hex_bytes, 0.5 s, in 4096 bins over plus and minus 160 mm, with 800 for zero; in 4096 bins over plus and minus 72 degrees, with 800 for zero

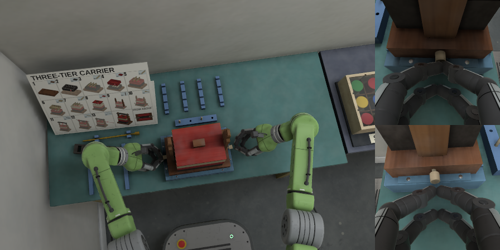R 183 1186 249, -67 74 -8, -12 0 99, 0, tips 18 -8 146, 18 6 145, -18 6 147, -18 -6 146. L -118 1191 204, 67 73 10, 14 0 -99, 0, tips 18 9 146, 18 0 141, -18 -5 146, -18 5 146. Base. Camera 1235, -1 96 26, 100 1 0

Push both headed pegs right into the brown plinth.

7F47FC8238058047FBFFF8008008008007F47FE80080080080080080079C7FE79E800800800FFF7FE7E97F88008008008008008008007F08028017FA7FC
